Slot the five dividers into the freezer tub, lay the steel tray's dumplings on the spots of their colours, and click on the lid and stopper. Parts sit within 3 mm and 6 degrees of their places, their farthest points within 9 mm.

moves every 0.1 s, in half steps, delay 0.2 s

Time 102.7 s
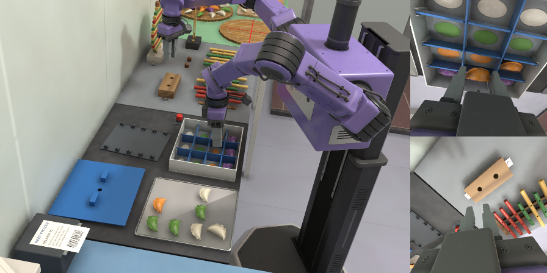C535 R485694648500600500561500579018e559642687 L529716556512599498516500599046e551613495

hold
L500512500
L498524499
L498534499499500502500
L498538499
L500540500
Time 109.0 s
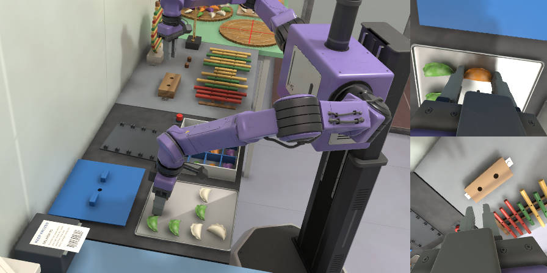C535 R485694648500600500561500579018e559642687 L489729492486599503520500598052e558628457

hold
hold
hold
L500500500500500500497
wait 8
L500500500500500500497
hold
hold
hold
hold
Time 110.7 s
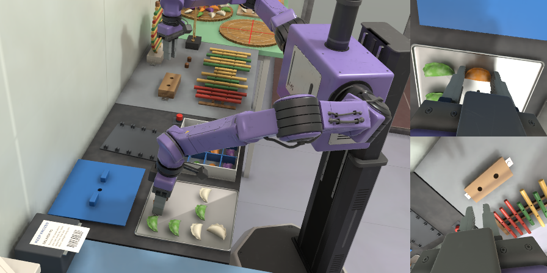C535 R485694648500600500561500579018e559642687 L488729492486599503520500598048e558629457

hold
hold
L500500500500500500497
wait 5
L500480500
L502460501
L511440512
L522434528
L543446554499500496500e515456511
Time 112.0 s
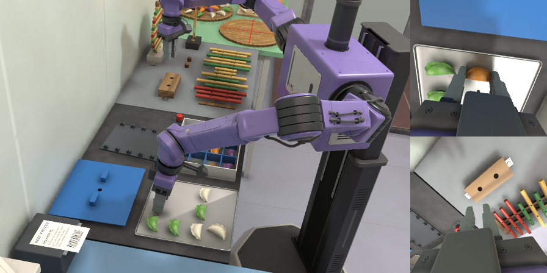C535 R485694648500600500561500579018e559642687 L489725492486599503520500598046e559626457

L562462575499500491500e508458521
L581480598497498484500e493462540
L595492615496498480500e483462558
L602498624495498477500e475466570
L605500627496498475500e472472577
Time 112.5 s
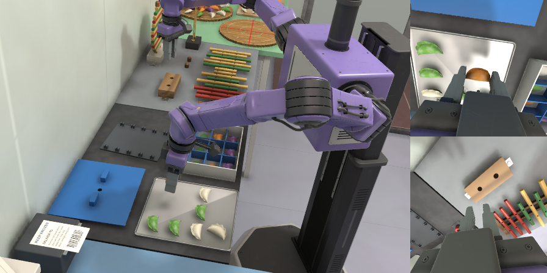C535 R485694648500600500561500579018e559642687 L500716506491600502519500598046e560617463

L603500622496496475500e474478578
L596500612497496478500e476484574
L576500590497498482500e480492561
L556500567498498487500
L532500538
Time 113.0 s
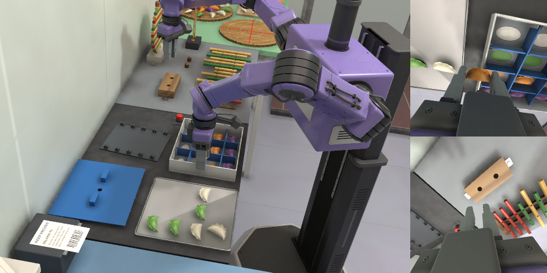C535 R485694648500600500561500579018e559642687 L520716531507600498517501599046e555611478

hold
hold
hold
L500512500503502499500
L500524500
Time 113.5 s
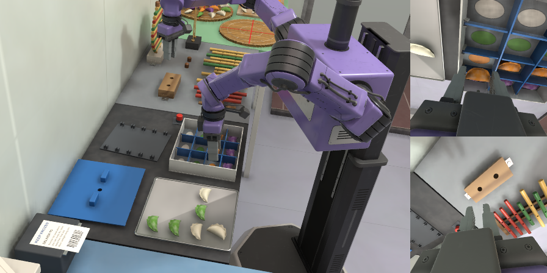C535 R485694648500600500561500579018e559642687 L526716538512599497516501599046e554611482

L500536500
L500538500
L500540500
L500538500
L500538500e485524506
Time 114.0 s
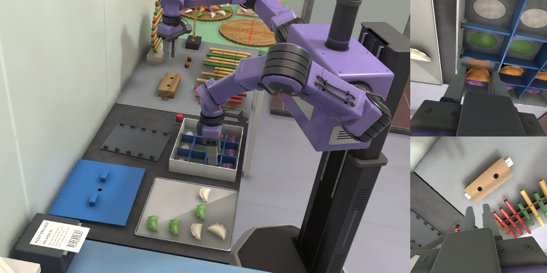C535 R485694648500600500561500579018e559642687 L526722538512599498517500599046e552614483

L498534499
L497522501
L500510500500500500503
L500492500
L500482500
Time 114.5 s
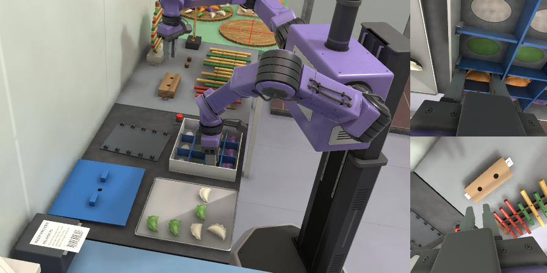C535 R485694648500600500561500579018e559642687 L525729538512599498517499599047e549618484

L500482500
L500488500
hold
hold
hold
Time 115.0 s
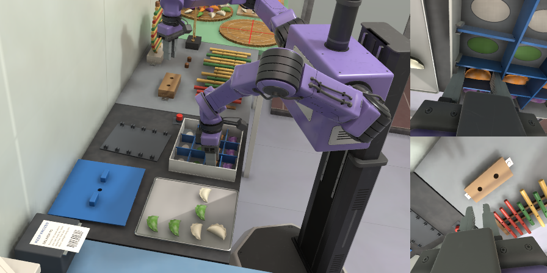C535 R485694648500600500561500579018e559642687 L525726538512599498517500599049e550617484

hold
L500482500
L501462498
L499434496e526468479
L497418489e533462471
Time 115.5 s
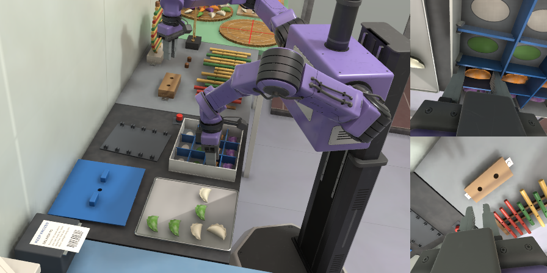C535 R485694648500600500561500579018e559642687 L525725538512599498517500599049e551615483

L489426463501498503500e538468456
L476448431501498504509e538478441
L462478397501496509500e542494423
L453498373501494515500e545504414
L449512361503492518500e548512411
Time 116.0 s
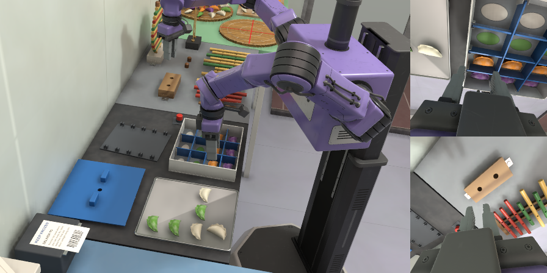C535 R485694648500600500561500579018e559642687 L523711531510599499516499599058e559610473

L448516357501490521500e550518411
L448518357501490521500
L447520354501490521500
L446520356501492521500
L449522361500492519500e547538435
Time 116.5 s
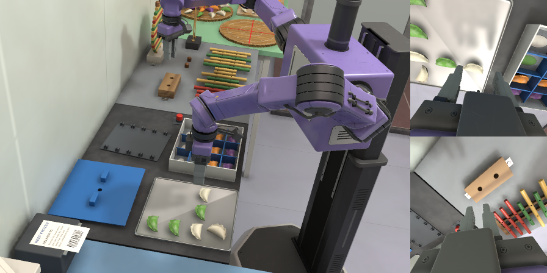C535 R485693648500600500561500579018e559642687 L512714502497600501510499599058e569614455

L455528376499494515500
L461538394
L471544427
L480544460
L489532484
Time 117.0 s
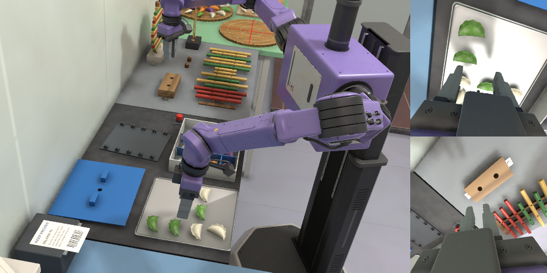C535 R485693648500600500561500579018e559643687 L503719476487599502506499600058e575622445

hold
hold
hold
hold
L498510499
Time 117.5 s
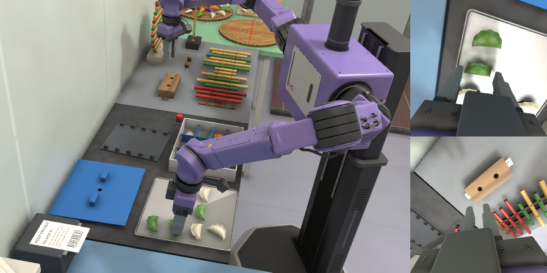C535 R485694648500600500561500579018e559642687 L501725472486599501506499600058e573624445

L496518501
L496526501
L496526501
L498520499e492512499
Le497508497
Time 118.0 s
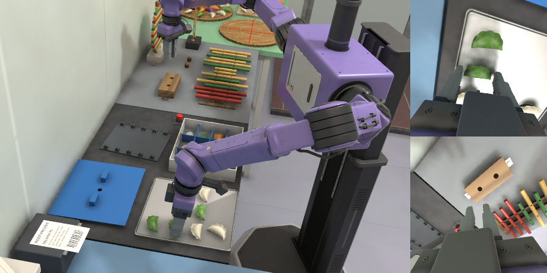C535 R485694648500600500561500579018e559642687 L500728473486599501506499600058e571625446

hold
L500500500499500502497
hold
hold
hold
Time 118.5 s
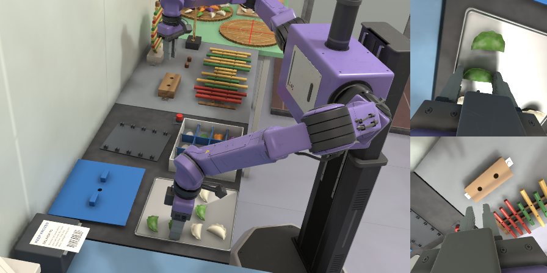C535 R485694648500600500561500579018e559642687 L500729472486599501506500600055e571626445

hold
L500500500500500500497
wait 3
L500500500500500500497
hold
hold
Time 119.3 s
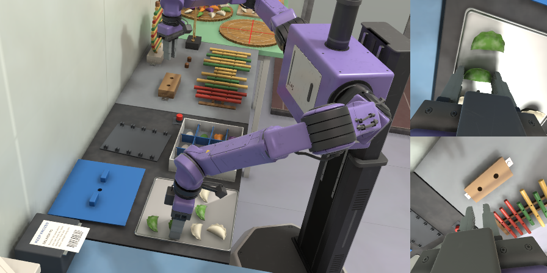C535 R485694648500600500561500579018e559642687 L500729473486599501506500600052e571626446

hold
hold
hold
hold
hold
L500500500500500500497
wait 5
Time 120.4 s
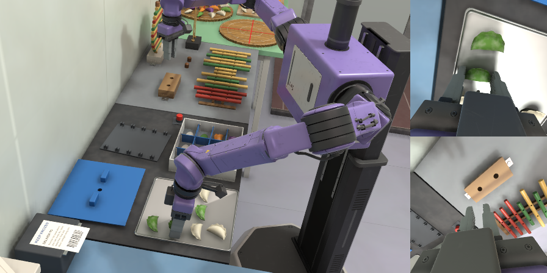C535 R485694648500600500561500579018e559642687 L500729473486599501506500600047e571626446

hold
hold
hold
L500500500500500500497
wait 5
L500482500
L501462503
L502440513
L505432529
L510444554e506466515
L515462576501500498500e491468527
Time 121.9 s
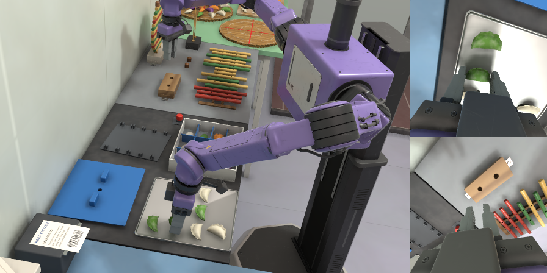C535 R485694648500600500561500579018e559642687 L500723474486599501506500600046e573622446

L520480606500502494500e469472542
L524490626499504491500e455470561
L526496643499504489500e444474574
L530500653500504487500e439478583
L530500657500504487500e438484591
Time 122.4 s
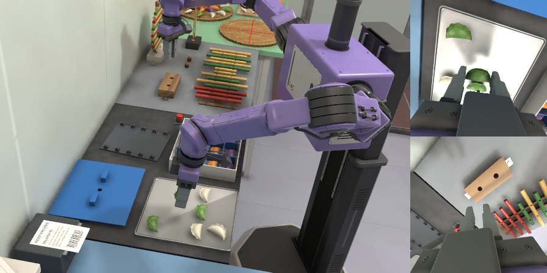C535 R485693648500600500561500579018e559642687 L503716493489599501507500600046e567615455

L530500657500506487500e441488596
L530500657500506487500e445496602
L530500657500506487500e448502605
L530500657500506487500e454508607
L532500658500506487500e458516608
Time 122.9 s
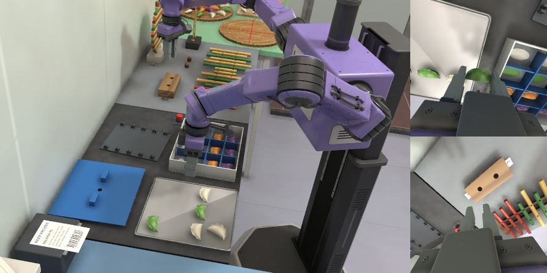C535 R485694648500600500561500579018e559642687 L510716525498600500511500599046e555613476

L531500655500506487500e465522613
L531498655500504487500e471528613
L529498649499504489500e476532610
L527498635499504489500e483534602
L521500608e490530581
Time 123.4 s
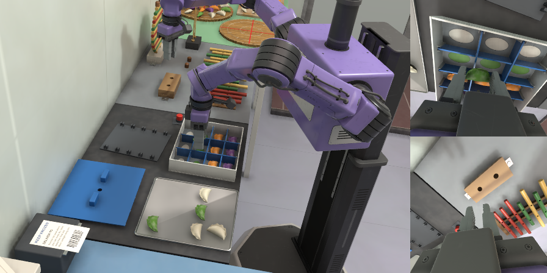C535 R485694648500600500561500579018e559642687 L516716558507600499514500599046e548617500

L517500577500502494500
L509500543
hold
L501500504
hold
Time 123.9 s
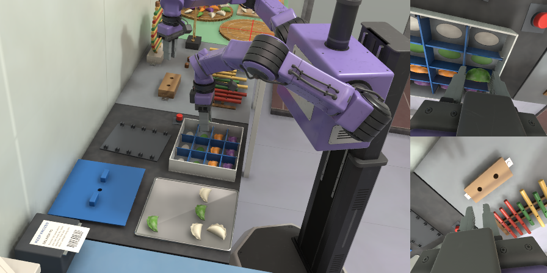C535 R485694648500600500561500579018e559642687 L520716576512599497516501599046e546622512

hold
L500512500502502501500
L501522498
L501534498
L501538498
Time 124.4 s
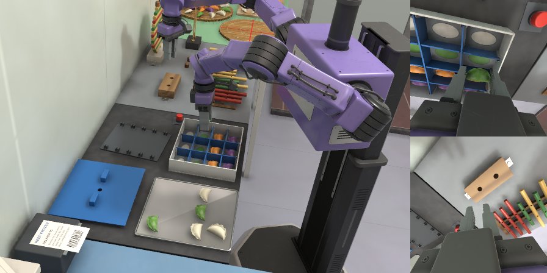C535 R485694648500600500561500579018e559642687 L520718577512599498517500599046e546623512

L500540500
L500540500e489530503
L498536499e486536498
L498532499e487534494
L498522499e491524495
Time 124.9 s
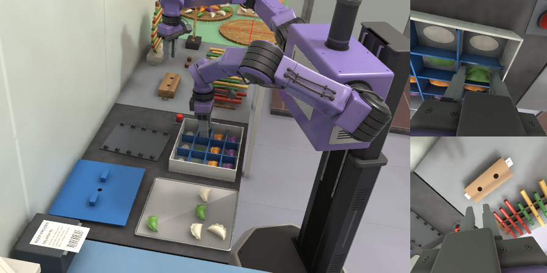C535 R485694648500600500561500579018e559642687 L520726577512599498517500599046e544628513

L498510499499500502503e496512499
L500494500
L500482500
L500480500
hold
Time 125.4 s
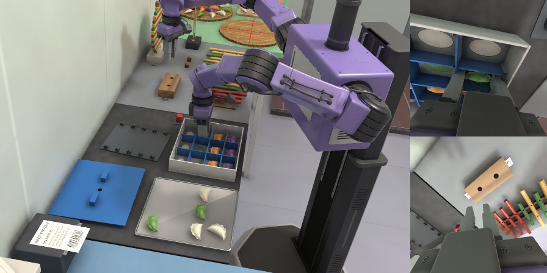C535 R485694648500600500561500579018e559642687 L519728577511599498517500599049e543630512

hold
hold
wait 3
L500480500
L501460498
L500438487
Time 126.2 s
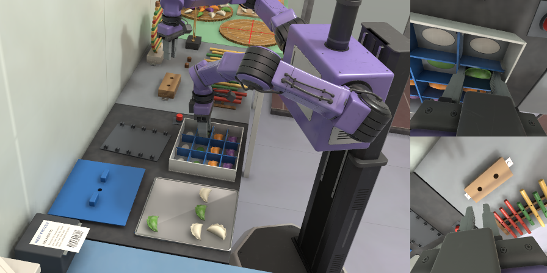C535 R485694648500600500561500579018e559642687 L519726577511599498517500599049e544629512

L502432473
L500442448e511458442
L501462420499500502509e511464423
L499484388500500506500
L499498363501498511500
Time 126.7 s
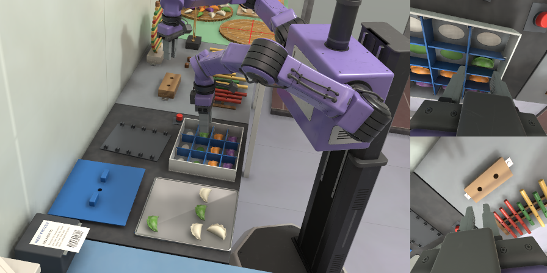C535 R485694648500600500561500579018e559642687 L519714571511599498517500599049e546620503

L498504348502498513500e537464375
L500506340503498516500e545472370
L499508337503498516500e554480368
L499510337503496516500e565486374
L499510337501496515500e572494378
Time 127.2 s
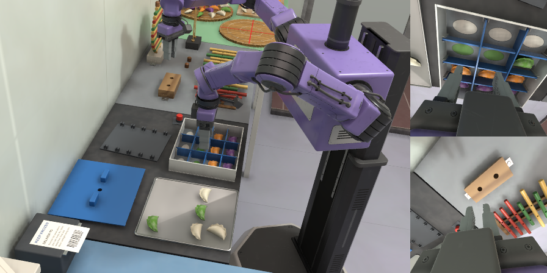C535 R485694648500600500561500579018e559642687 L519714542502600500516500599058e554613478

L499510337501496515500e581504381
L498510339501498517500e589512384
L497512343501498515500e593522392
L497520356498498512500e581532409
L496530377498498506500
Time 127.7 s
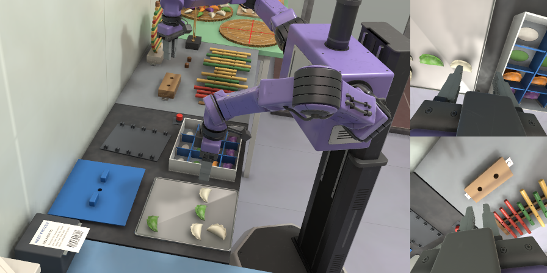C535 R485694648500600500561500579018e559642687 L518716509490599502514499599058e571615453

L495542412
L492544447
L496534475
hold
hold
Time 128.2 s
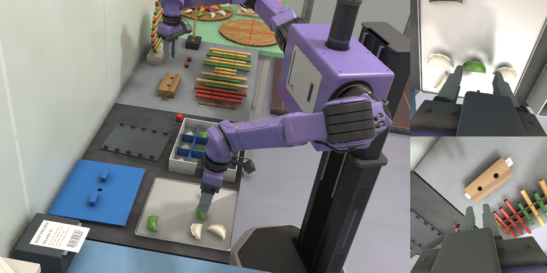C535 R485693648500600500561500579018e559642687 L518723489487599502513499599058e578621443

hold
hold
hold
L498510499
L497520501
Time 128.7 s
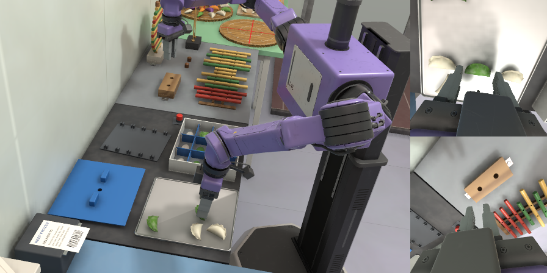C535 R485694648500600500561500579018e559642687 L518724488487599502513500599058e578621443

L496528501
L496528501
hold
L500510500
hold
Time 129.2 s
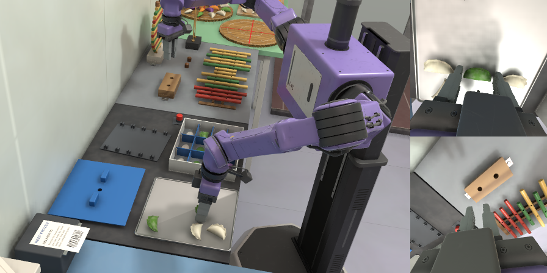C535 R485694648500600500561500579018e559642687 L517729488487599502513500599058e575623444

L502500501499500502497
L500500500
hold
hold
hold
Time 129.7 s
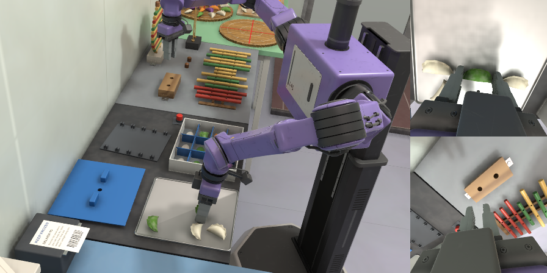C535 R485694648500600500561500579018e559642687 L517729488486599501513500599055e575623445

L500500500500500500497
hold
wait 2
L500500500500500500497
hold
hold
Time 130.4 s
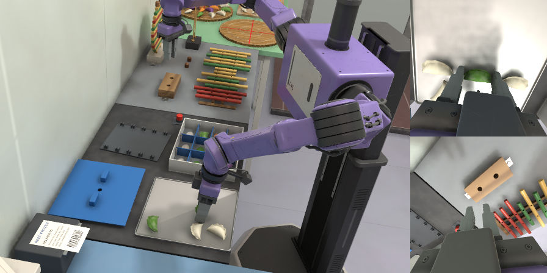C535 R485694648500600500561500579018e559642687 L517729488486599501513500599051e574623445

hold
hold
hold
hold
hold
L500500500500500500497
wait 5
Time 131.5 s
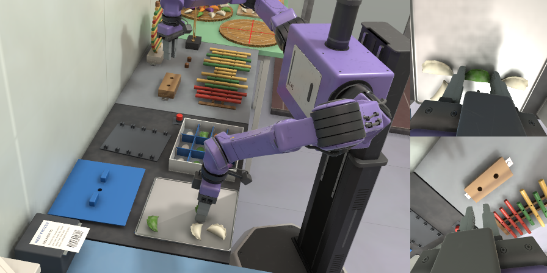C535 R485694648500600500561500579018e559642687 L517729488486599501513500599047e574623445

hold
hold
hold
L500500500500500500497
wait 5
L500480500
L501460503
L499440515
L501434534
L500446563499500497500e484470530
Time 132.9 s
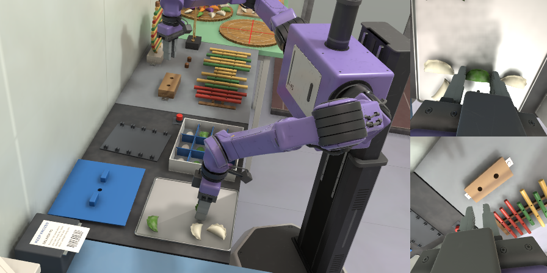C535 R485694648500600500561500579018e559642687 L517726488486599501513500599046e577620445

L498462590500502494500
L498482620499502489500
L498492640499504485500
L501498656497504482500e405490614
L500500664498504480500e411504618
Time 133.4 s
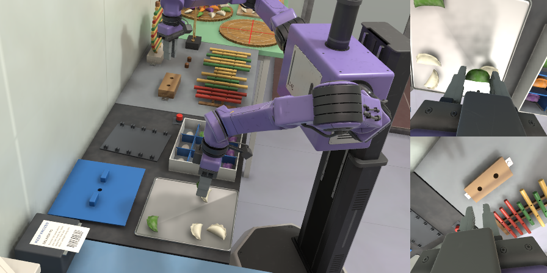C535 R485693648500600500561500579018e559642687 L516716504489599501513501599046e568613456

L502500665498504480500e418516620
L501500663498504480500e428524624
L501500656500504481500e439530621
L500500645499504483500e452534613
L502500616500504487500
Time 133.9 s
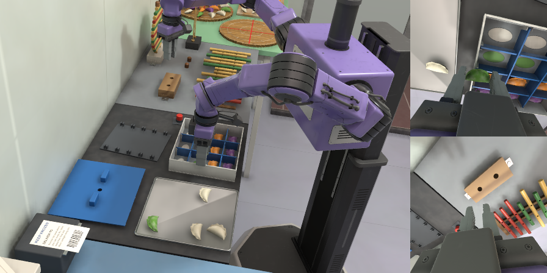C535 R485694648500600500561500579018e559642687 L516716538504600498516501599046e551616482

L502500585501502492500
L500498546
L500500519501500498500
hold
L500500500
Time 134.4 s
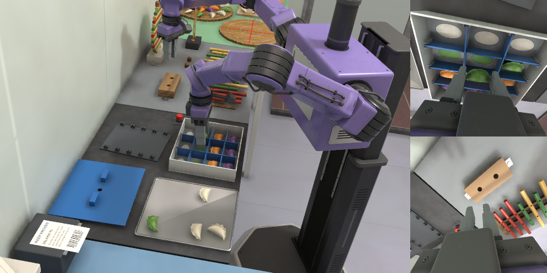C535 R485694648500600500561500579018e559642687 L517716558511599498518500598046e546620496

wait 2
L498510499
L498524499503502499500
L500534500
L500538500
L500540500500500500500
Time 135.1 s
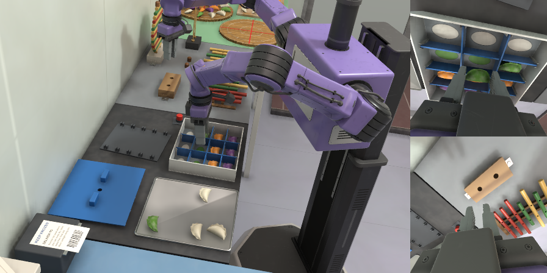C535 R485694648500600500561500579018e559642687 L516719558512599498519500598046e545622496

L499540502e489526507
L497536501e490526505
L497532501
L496522499
L500510500500500500503
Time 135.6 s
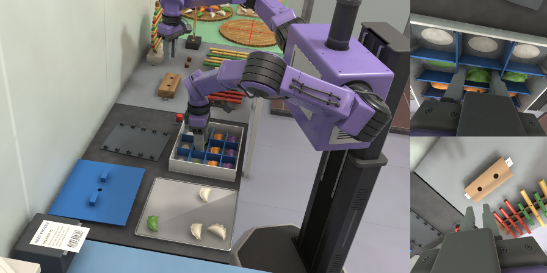C535 R485694648500600500561500579018e559642687 L516727558512599498519500598046e543627498

L500494500
L500484500
hold
L500492500
hold
